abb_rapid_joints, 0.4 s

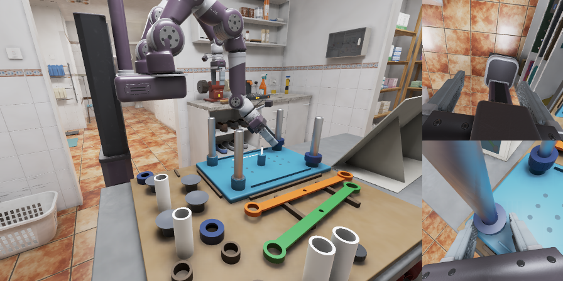R joints 0 34 72 72 -135 42 -3, 453 -293 922, 50 -48 -72, -68 -73 0, 56. L joints -1 26 6 110 0 38 1, 439 181 1136, 0 0 -100, 0 -100 0, 94. Torso joints 873. Base. Camera -108 -884 1192, 40 86 -32, 90 -43 -2
T_ROB_R: MoveAbsJ [-0.3,33.6,71.8,72.1,-134.6,42.1,-2.9], vmax, fine, tool0;
T_ROB_R: g_MoveTo 55.8;
T_ROB_L: MoveAbsJ [-1.2,26.1,6.3,109.9,0.0,37.7,1.2], vmax, fine, tool0;
T_ROB_L: g_MoveTo 94.0;
Set_torso [872.8];
Set_base [0.0,0.0,0.0];

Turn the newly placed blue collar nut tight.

T_ROB_R: MoveAbsJ [4.3,35.5,69.7,69.4,-137.1,39.7,-5.5], vmax, fine, tool0;
T_ROB_L: MoveAbsJ [-1.3,26.0,6.4,110.1,0.0,37.6,1.3], vmax, fine, tool0;
